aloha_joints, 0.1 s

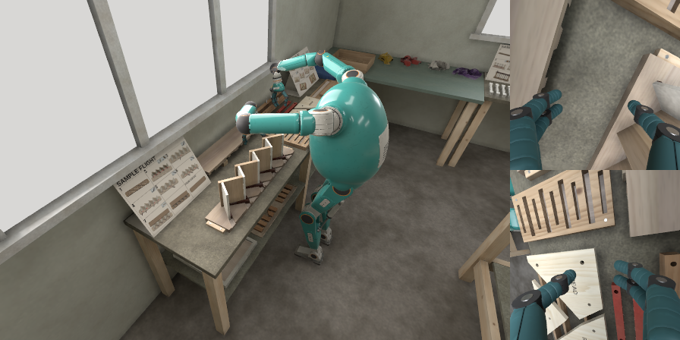R joints 93 64 -92 72 116 -85 29, 501 -315 138, -29 12 -95, 95 -9 -30, 54, tips 0 -36 145, 12 35 147, -12 35 146. L joints 89 46 -83 94 -91 72 -94, 469 86 80, -6 -9 -99, -94 -34 8, 95, tips 0 57 146, 12 -56 147, -12 -56 147. Torso joints 463. Base. Camera -262 1281 1064, 40 -65 -65, -86 -52 -1
[1.549, 0.799, -1.446, 1.634, -1.580, 1.260, -1.643, 0.76, 0.000, 0.057, 0.146, 0.012, -0.056, 0.147, -0.012, -0.056, 0.147, 1.631, 1.124, -1.598, 1.256, 2.016, -1.485, 0.503, 0.43, 0.000, -0.036, 0.145, 0.012, 0.035, 0.147, -0.012, 0.035, 0.146, 0.463, 0.000, 0.000, 0.000]

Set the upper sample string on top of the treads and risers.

[1.529, 0.877, -1.429, 1.636, -1.561, 1.248, -1.630, 0.76, 0.000, 0.057, 0.146, 0.012, -0.055, 0.147, -0.012, -0.055, 0.147, 1.630, 1.091, -1.630, 1.188, 2.088, -1.455, 0.600, 0.43, 0.000, -0.036, 0.145, 0.012, 0.035, 0.147, -0.012, 0.035, 0.146, 0.463, 0.000, 0.000, 0.000]
